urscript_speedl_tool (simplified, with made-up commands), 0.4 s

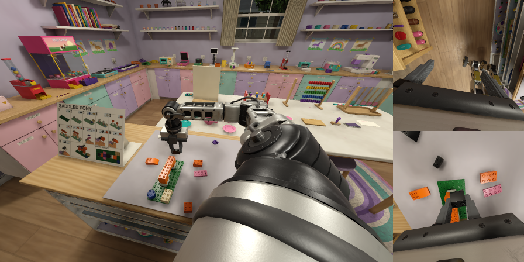R -95 440 453, 0 100 0, 100 0 -7, 30. L -473 184 -258, 0 100 0, 53 0 85, 110. Base. Head -58 36. Camera 561, 0 59 81, 100 0 0

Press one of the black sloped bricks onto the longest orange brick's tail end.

right: speedl(in_tool([-0.014, -0.052, 0.017, 0.00, -0.01, 0.26]), a=5)
right: rq_move(253)
left: speedl(in_tool([0.000, 0.000, 0.000, 0.00, 0.00, 0.00]), a=5)
left: rq_move(0)
set_base([0.000, 0.000, 0.000])
set_head([0.00, 0.00])
